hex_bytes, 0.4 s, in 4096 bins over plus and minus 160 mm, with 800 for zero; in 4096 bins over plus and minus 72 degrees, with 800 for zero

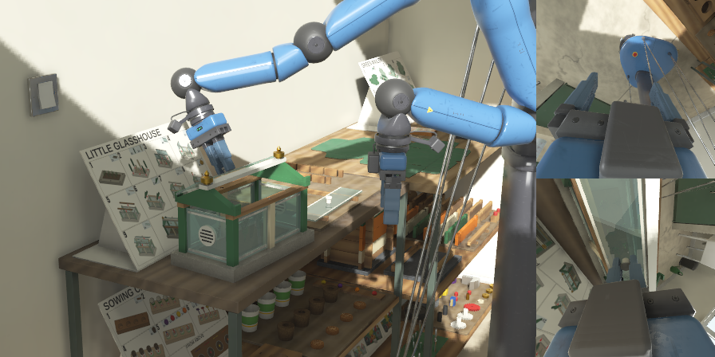R -99 531 1931, 42 85 -30, 70 -52 -49, 16. L 243 519 1581, 0 100 0, 7 0 100, 94. Base. Camera 734, 0 28 96, 100 -1 0

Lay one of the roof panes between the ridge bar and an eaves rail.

8067EC84B87A7FF800FEE800800800800800800000800800800
